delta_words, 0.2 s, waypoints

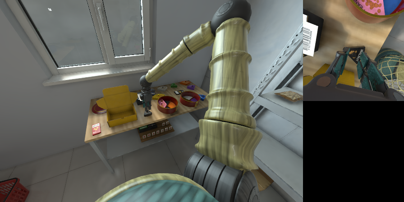R -38 557 623, 0 100 0, 42 0 -91, 33. Base. Camera 638, 0 62 78, 100 0 0

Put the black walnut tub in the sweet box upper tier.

R down 21 near 1 B500500500
